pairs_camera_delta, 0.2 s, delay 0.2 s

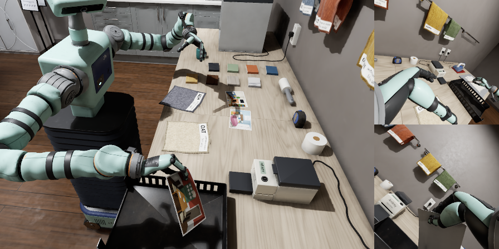R -9 137 635, 71 56 42, 70 -52 -49, 0, tips 13 32 105, 17 42 105, 3 40 106. L 13 -290 954, -40 82 -40, -92 -36 17, 81, tips 13 10 103, 18 -89 104, 3 -89 105. Camera 1614, 1 -76 -65

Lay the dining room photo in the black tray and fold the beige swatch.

R: position x=-1 y=+4 z=+10 thumb thumb_x=+1 thumb_y=+10 thumb_z=-3 index index_x=-1 index_y=-6 index_z=-2 middle middle_x=+0 middle_y=-4 middle_z=-2 | L: rotation rx=-0.1 ry=+0.0 rz=+0.0
